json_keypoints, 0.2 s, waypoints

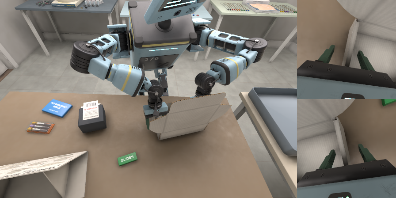R 538 -122 31, 34 1 -94, 3 -100 0, 72. L 532 125 32, 34 0 -94, 2 -100 0, 72. Base. Camera 888 -258 667, -63 16 -76, 21 98 3
{"right": {"points": [497.2, -123.4, 143.4, 536.8, -76.0, 30.7, 539.4, -168.3, 30.6]}, "left": {"points": [490.6, 124.6, 144.3, 532.9, 79.0, 31.7, 530.7, 171.3, 31.3]}, "base": [0.0, 0.0, 0.000]}

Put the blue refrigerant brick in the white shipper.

{"right": {"points": [496.0, -123.9, 143.4, 535.7, -76.4, 30.7, 538.1, -168.7, 30.5]}, "left": {"points": [490.6, 124.6, 144.1, 532.8, 79.0, 31.5, 530.6, 171.2, 31.1]}, "base": [-0.1, -0.1, 0.000]}
